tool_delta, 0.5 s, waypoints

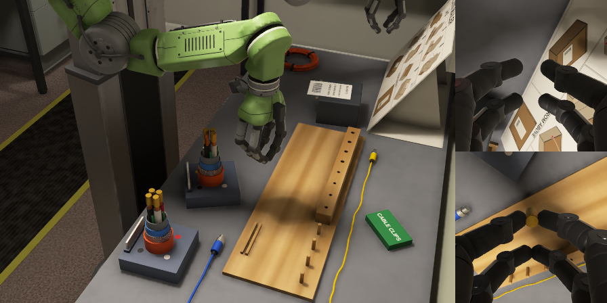R 67 670 873, 0 100 0, 74 0 68, 8, tips 19 -11 147, 18 13 147, -18 7 146, -18 -6 146. L 442 648 1439, 0 100 0, 100 0 2, 15, tips 18 16 147, 18 -15 147, -18 -15 147, -18 15 147. Base. Camera 1626, 0 61 79, 100 0 0

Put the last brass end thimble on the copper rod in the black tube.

R537495467500501431492t500504498i500495498m500497499r500503499 L500500500500500500501t500501499i500500500m500500500r500500500 B500500500
